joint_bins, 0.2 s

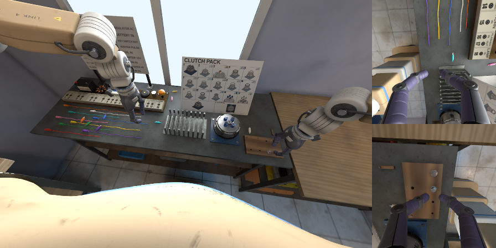R joints 93 51 -122 99 -60 -3 -43, 362 -376 873, 0 1 -100, -100 0 0, 19, tips 0 -18 146, 0 18 147. L joints 109 33 -114 110 -71 10 -15, 373 248 992, 0 0 -100, 100 0 0, 23, tips 0 20 146, 0 -20 147. Torso joints 571. Base. Head 8 57. Camera 87 9 1427, 53 8 -84, 14 -99 0

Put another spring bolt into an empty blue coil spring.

122 125 128 122 133 126 125 38 128 128 128 128 128 128 128 128 128 128 128 128 128 48 128 128 128 128 128 128 128 128 128 128 128 128
